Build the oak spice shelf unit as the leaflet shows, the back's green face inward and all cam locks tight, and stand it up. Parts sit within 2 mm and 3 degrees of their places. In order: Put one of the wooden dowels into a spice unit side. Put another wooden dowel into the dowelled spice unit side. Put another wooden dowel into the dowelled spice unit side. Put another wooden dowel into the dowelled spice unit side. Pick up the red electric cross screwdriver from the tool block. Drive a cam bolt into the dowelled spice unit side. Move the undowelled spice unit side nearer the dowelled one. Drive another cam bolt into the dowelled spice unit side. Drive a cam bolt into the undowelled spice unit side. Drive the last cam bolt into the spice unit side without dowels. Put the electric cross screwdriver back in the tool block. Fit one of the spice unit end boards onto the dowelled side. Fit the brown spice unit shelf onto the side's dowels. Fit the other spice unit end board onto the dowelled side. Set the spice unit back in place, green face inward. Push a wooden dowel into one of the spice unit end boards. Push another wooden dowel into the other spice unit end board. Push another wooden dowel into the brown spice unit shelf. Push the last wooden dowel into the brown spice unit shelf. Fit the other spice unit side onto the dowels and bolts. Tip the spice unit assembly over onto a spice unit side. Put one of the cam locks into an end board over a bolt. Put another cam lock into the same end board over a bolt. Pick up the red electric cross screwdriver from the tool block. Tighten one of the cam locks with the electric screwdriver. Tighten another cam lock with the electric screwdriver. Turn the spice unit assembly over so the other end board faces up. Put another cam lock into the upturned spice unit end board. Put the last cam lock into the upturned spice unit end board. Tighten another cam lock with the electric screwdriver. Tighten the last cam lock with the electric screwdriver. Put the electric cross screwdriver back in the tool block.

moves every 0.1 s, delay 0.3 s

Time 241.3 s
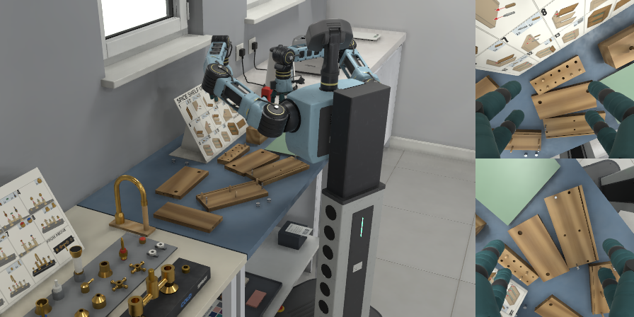C525 R542702786501600500537499407109t518437631i519562632m481562632r481438632e607649826 L483695815504600499585498553070t519543631i519457631m481457631r481544631e480654740

R470561523501477502500
R476556519501481502500
R482549514501486502500
R490540507
R496530503
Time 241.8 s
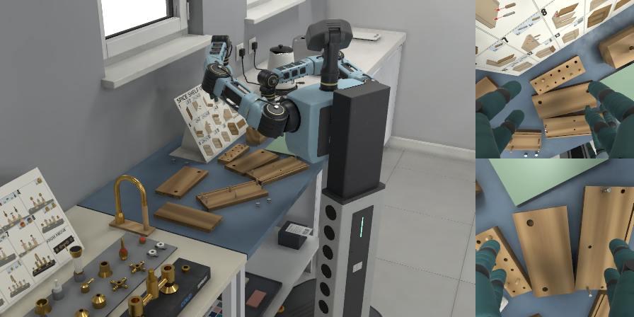C525 R529728796501600499566498425112t518434631i519566631m481566631r481435631e598664827 L483695815504600499585498553070t519543631i519457631m481457631r481544631e480654740

R500518500
hold
R501502499
hold
R501500500500499500500
